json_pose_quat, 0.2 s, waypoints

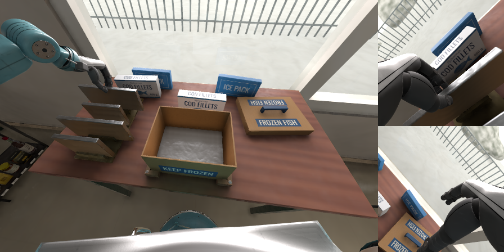R 482 -299 471, 0 0 -100, 100 0 0, 96, tips 15 -12 123, 21 106 124, 4 106 125. L 630 298 146, 0 0 -100, -98 19 0, 11, tips 15 -32 125, 21 -58 126, 4 -58 125. Base. Head -4 53. Camera 182 -5 459, 60 -4 -80, -6 -100 0
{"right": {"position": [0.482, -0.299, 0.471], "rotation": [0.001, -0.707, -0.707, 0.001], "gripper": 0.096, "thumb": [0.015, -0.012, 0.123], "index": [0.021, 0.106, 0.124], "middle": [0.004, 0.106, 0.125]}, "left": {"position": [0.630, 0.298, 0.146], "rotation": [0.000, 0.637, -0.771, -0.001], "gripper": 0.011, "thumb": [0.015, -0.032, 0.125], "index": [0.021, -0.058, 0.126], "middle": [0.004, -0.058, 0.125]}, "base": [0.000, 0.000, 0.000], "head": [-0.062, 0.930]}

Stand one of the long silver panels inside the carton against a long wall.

{"right": {"position": [0.482, -0.298, 0.472], "rotation": [0.000, -0.707, -0.707, 0.000]}, "left": {"position": [0.629, 0.288, 0.186], "rotation": [0.003, 0.637, -0.771, -0.004], "gripper": 0.000, "thumb": [0.016, -0.046, 0.121], "index": [0.021, -0.047, 0.123], "middle": [0.004, -0.053, 0.123]}, "head": [-0.063, 0.927]}
